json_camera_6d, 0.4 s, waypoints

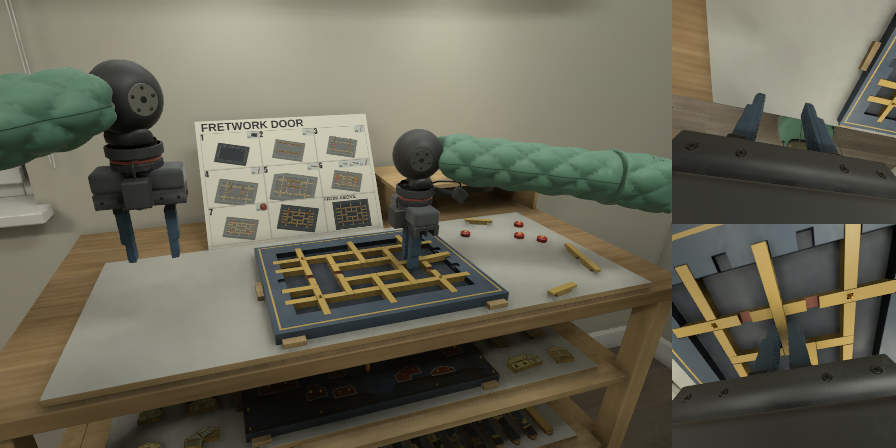R 145 70 807, 1 92 39, 28 37 -88, 11. L -259 37 588, 0 92 38, 96 -11 25, 45. Base. Camera 416, -1 -92 -39
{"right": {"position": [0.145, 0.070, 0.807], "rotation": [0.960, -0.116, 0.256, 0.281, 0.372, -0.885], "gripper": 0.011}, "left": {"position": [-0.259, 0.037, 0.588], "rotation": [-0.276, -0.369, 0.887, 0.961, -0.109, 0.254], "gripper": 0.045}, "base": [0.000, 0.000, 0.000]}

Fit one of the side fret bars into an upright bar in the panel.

{"right": {"position": [0.146, 0.074, 0.809], "rotation": [0.960, -0.113, 0.256, 0.280, 0.370, -0.886], "gripper": 0.000}, "left": {"position": [-0.259, 0.037, 0.588], "rotation": [-0.276, -0.369, 0.888, 0.961, -0.109, 0.254], "gripper": 0.045}, "base": [0.000, 0.000, 0.000]}
